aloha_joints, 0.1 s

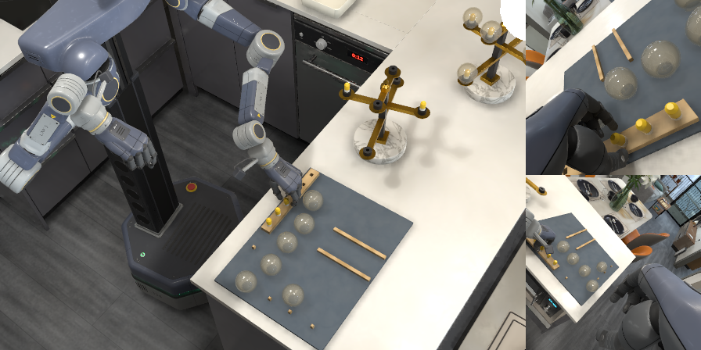R joints 91 90 -36 107 101 -105 12, 343 -373 411, 0 0 -100, 99 15 0, 24, tips 15 20 125, 15 74 126, 6 44 75, -10 40 66, -21 40 59. L joints -7 65 -82 60 29 -69 72, 568 -107 44, 0 0 -100, -100 6 0, 16, tips 15 -26 124, 15 -69 125, 7 -44 74, -10 -40 66, -21 -39 60. Torso joints 702. Base. Camera 1131 -1017 1614, -34 49 -80, 87 48 -8
[-0.117, 1.127, -1.438, 1.047, 0.505, -1.200, 1.252, 0.16, 0.015, -0.026, 0.124, 0.015, -0.069, 0.125, 0.007, -0.044, 0.074, -0.010, -0.040, 0.066, -0.021, -0.039, 0.060, 1.580, 1.573, -0.622, 1.876, 1.759, -1.836, 0.218, 0.25, 0.015, 0.020, 0.125, 0.015, 0.074, 0.126, 0.006, 0.044, 0.075, -0.010, 0.040, 0.066, -0.021, 0.040, 0.059, 0.702, 0.000, 0.000, 0.000]

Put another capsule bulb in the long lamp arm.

[-0.117, 1.127, -1.438, 1.047, 0.506, -1.200, 1.252, 0.12, 0.015, -0.030, 0.124, 0.014, -0.065, 0.125, 0.006, -0.044, 0.073, -0.010, -0.041, 0.065, -0.021, -0.039, 0.059, 1.580, 1.572, -0.622, 1.876, 1.759, -1.835, 0.217, 0.25, 0.016, 0.020, 0.124, 0.014, 0.074, 0.126, 0.006, 0.044, 0.075, -0.010, 0.040, 0.066, -0.021, 0.040, 0.059, 0.702, 0.000, 0.000, 0.000]
